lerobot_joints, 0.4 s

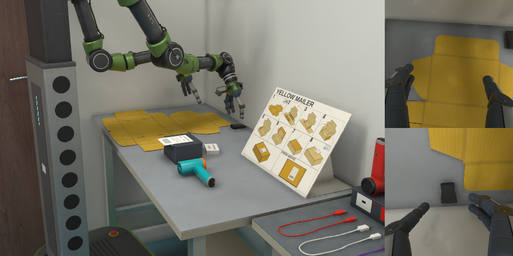R joints -13 28 56 -41 -92 -64, 647 -172 874, 17 -3 -98, 14 99 0, 74, tips 0 -46 145, 12 45 147, -12 45 146. L joints -11 6 93 39 -80 81, 566 59 912, 37 -4 -93, -19 -98 -3, 126, tips 0 75 145, 12 -74 147, -12 -74 147. Torso joints 732. Base. Camera -580 -1654 1429, 53 79 -31, 83 -55 0
{"right_j1.pos": -13.1, "right_j2.pos": 28.5, "right_j3.pos": 56.5, "right_j4.pos": -40.5, "right_j5.pos": -92.2, "right_j6.pos": -64.0, "right_grip.pos": 59, "right_thumb_x.pos": 0.0, "right_thumb_y.pos": -46.3, "right_thumb_z.pos": 145.4, "right_index_x.pos": 11.5, "right_index_y.pos": 44.7, "right_index_z.pos": 146.6, "right_middle_x.pos": -11.5, "right_middle_y.pos": 44.8, "right_middle_z.pos": 146.3, "left_j1.pos": -11.3, "left_j2.pos": 6.2, "left_j3.pos": 92.9, "left_j4.pos": 38.7, "left_j5.pos": -80.1, "left_j6.pos": 81.4, "left_grip.pos": 100, "left_thumb_x.pos": 0.0, "left_thumb_y.pos": 75.1, "left_thumb_z.pos": 145.4, "left_index_x.pos": 11.5, "left_index_y.pos": -74.1, "left_index_z.pos": 146.5, "left_middle_x.pos": -11.5, "left_middle_y.pos": -74.1, "left_middle_z.pos": 146.5, "t1.pos": 732.3, "forward.pos": 0.0, "left.pos": 0.0, "turn_left.pos": 0.0}

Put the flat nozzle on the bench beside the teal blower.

{"right_j1.pos": -13.0, "right_j2.pos": 30.2, "right_j3.pos": 49.2, "right_j4.pos": -40.3, "right_j5.pos": -88.1, "right_j6.pos": -60.3, "right_grip.pos": 50, "right_thumb_x.pos": 0.0, "right_thumb_y.pos": -41.3, "right_thumb_z.pos": 145.4, "right_index_x.pos": 11.5, "right_index_y.pos": 39.7, "right_index_z.pos": 146.6, "right_middle_x.pos": -11.5, "right_middle_y.pos": 39.8, "right_middle_z.pos": 146.3, "left_j1.pos": -11.3, "left_j2.pos": 6.3, "left_j3.pos": 92.8, "left_j4.pos": 38.7, "left_j5.pos": -80.1, "left_j6.pos": 81.4, "left_grip.pos": 100, "left_thumb_x.pos": 0.0, "left_thumb_y.pos": 75.2, "left_thumb_z.pos": 145.4, "left_index_x.pos": 11.5, "left_index_y.pos": -74.1, "left_index_z.pos": 146.5, "left_middle_x.pos": -11.5, "left_middle_y.pos": -74.1, "left_middle_z.pos": 146.5, "t1.pos": 732.3, "forward.pos": -0.1, "left.pos": 0.0, "turn_left.pos": 0.0}
